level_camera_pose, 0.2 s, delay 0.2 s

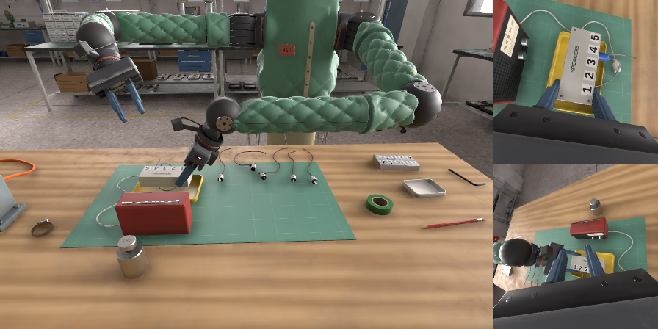R -270 218 611, 47 67 -58, -88 34 -33, 34. L -173 401 625, -57 82 2, 4 0 100, 56. Camera 1276, 0 51 86, 100 0 0
R433554403547567442412534467034 L457600406443582502504500600056

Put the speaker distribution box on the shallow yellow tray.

R432554403 L457607407443582502503500600046
